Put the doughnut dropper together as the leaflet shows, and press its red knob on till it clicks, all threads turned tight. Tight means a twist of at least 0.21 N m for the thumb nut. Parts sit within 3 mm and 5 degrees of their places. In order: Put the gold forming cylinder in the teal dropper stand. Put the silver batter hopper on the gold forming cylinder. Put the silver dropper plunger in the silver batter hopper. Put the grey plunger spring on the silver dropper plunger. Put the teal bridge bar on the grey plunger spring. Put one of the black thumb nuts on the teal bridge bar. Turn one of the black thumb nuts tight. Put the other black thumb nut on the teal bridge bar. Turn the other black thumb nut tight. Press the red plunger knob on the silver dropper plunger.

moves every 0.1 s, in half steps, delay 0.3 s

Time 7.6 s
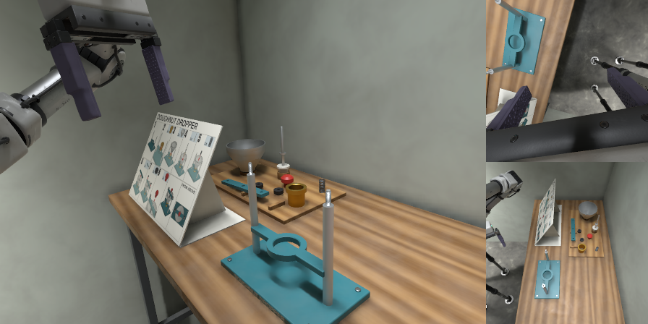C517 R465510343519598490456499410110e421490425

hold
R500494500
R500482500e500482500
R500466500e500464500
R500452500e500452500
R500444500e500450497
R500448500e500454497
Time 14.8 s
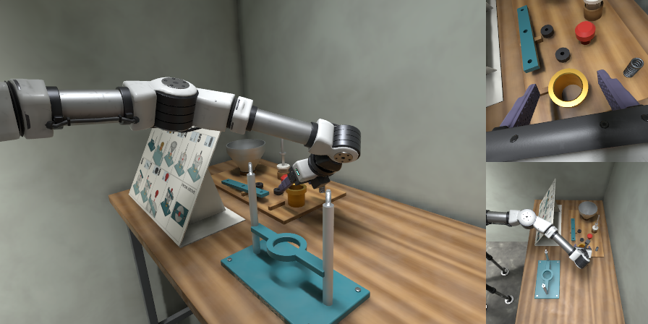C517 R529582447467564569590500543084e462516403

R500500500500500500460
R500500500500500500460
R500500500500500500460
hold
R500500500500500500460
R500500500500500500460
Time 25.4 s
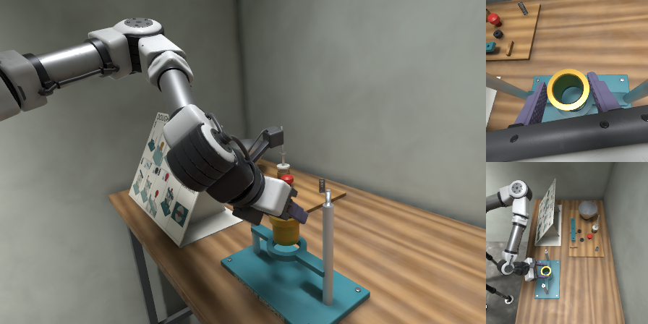C517 R513565374552565556573501431058e448487415

R498522499e509508494
R498528499
R500532500
R500534500
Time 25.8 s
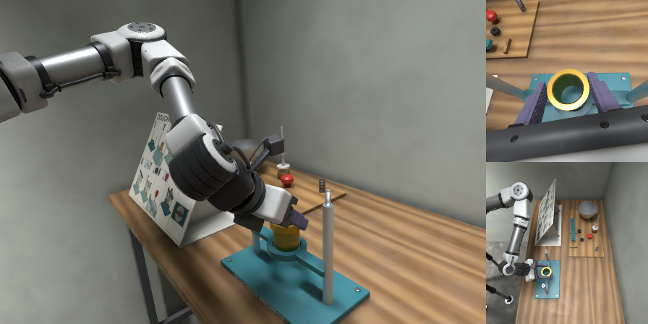C517 R513568374552565555573501431058e449489415

R500528500
R498520499
R498510499
hold
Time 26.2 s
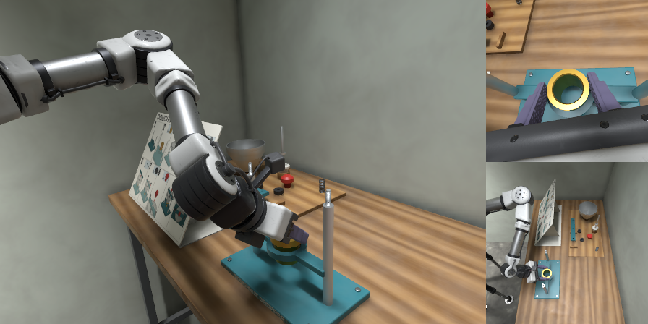C517 R513575374552565555573501431058e451492414

hold
R500498500500500500500
hold
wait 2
R500500500500500500516
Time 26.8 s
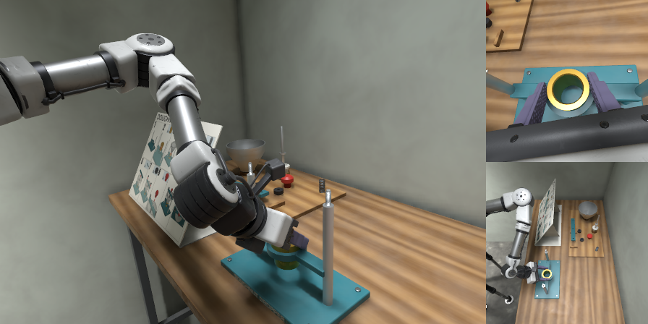C517 R513577374552565556573501431058e452494413

hold
hold
hold
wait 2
R498492499
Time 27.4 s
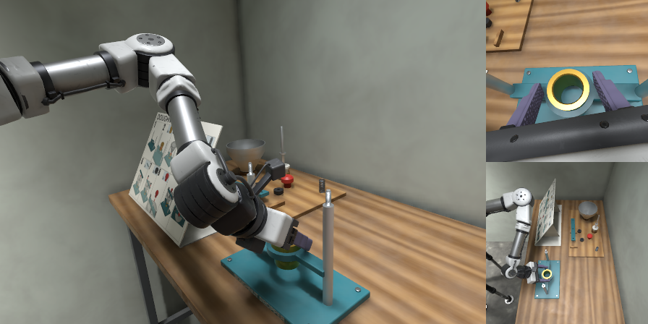C517 R513577374552565556573501431074e452494413

R495472494
R491448491
R494420495
R497402498e472436505
R500394500e469428502
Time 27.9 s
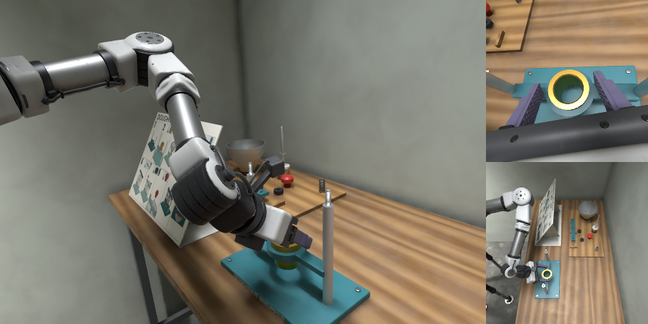C517 R513575373552565556573501431074e452493414

R500392500e465436504
R500394500e465468514
R500404500e470484515
R500422503e476482510
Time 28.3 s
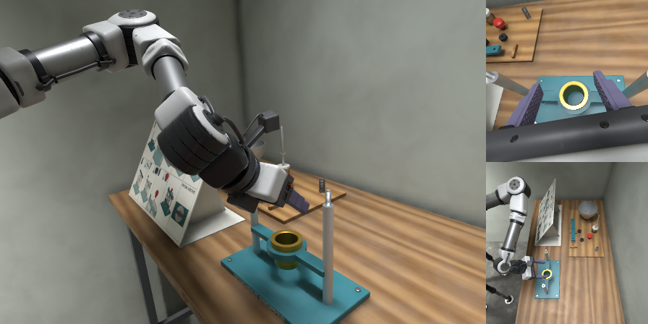C517 R512556372552565555573501431074e446481415

R500444503
R500472500
hold
hold
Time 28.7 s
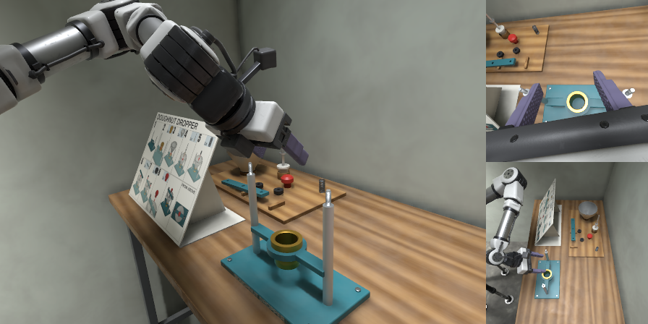C517 R512536372552565555573501431074e440475417

hold
R500500500
B501501500
B507505499
B516512497
B527520495
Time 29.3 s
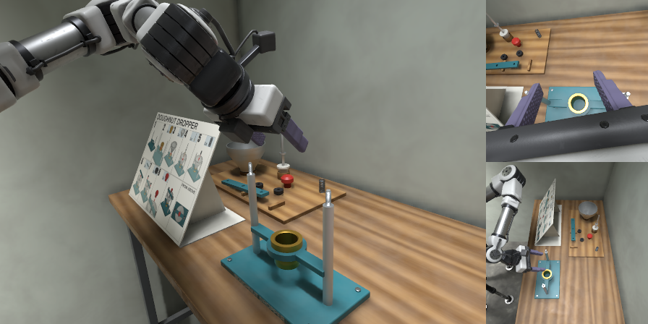C517 R512532372552565556573501431074e439473417

B536527493
B543532491
B548536490
B552539490
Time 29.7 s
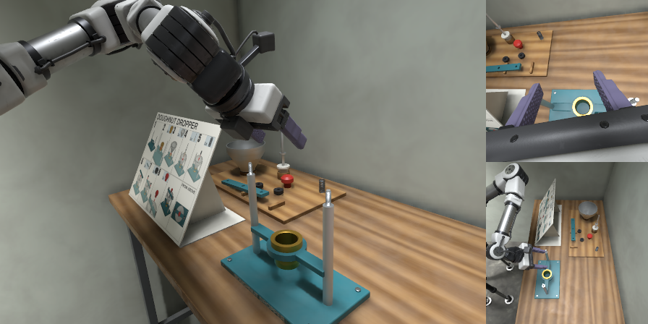C517 R512532378552565555572501431074e439473424

B554540490
B554540490
B551538490
B547535491
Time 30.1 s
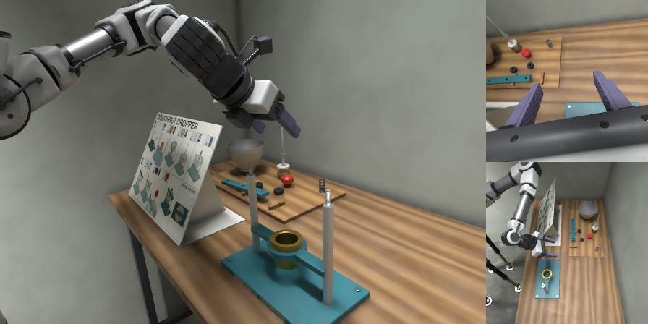C517 R513532399553565554570501429074e442473446

B541531492
B534525493
B525519495
B515512497
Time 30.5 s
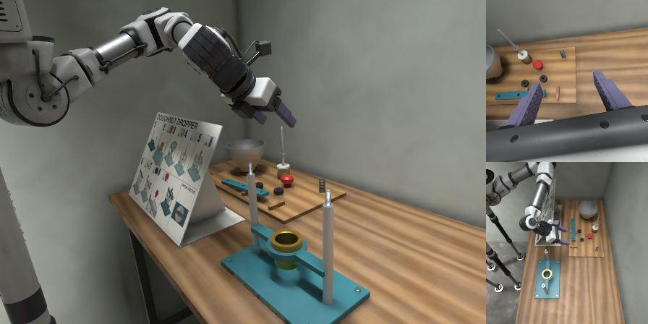C517 R516532422555565552568501427074e446473471

hold
hold
hold
hold
